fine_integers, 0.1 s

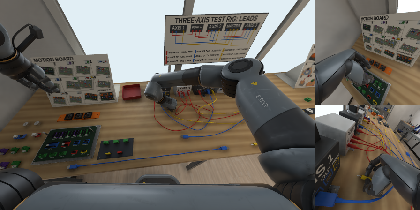R 553 -75 2, 25 1 -97, -15 -99 -5, 0, tips 16 30 108, 24 49 110, 6 45 63, -14 43 57. L 421 402 284, -1 -25 -97, -41 -88 23, 20, tips 16 -28 124, 25 -65 124, 6 -65 124, -13 -41 66. Base. Camera 126 1 558, 62 0 -78, 1 -100 0
55263,-7459,199,-30722,2490,-3950,37,1634,3029,10793,2409,4934,11006,560,4498,6346,-1352,4250,5680,42126,40155,28369,28252,-6129,565,1972,1634,-2839,12400,2512,-6459,12432,560,-6463,12432,-1315,-4069,6631,0,0,0

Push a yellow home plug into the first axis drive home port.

55274,-7441,89,-30726,2489,-3945,0,1935,4219,10207,2315,3684,10068,560,4507,6347,-1329,4177,5720,42154,40156,28362,28249,-6127,547,1968,1643,-2848,12400,2546,-6528,12436,560,-6531,12442,-1337,-4077,6582,4,0,-4
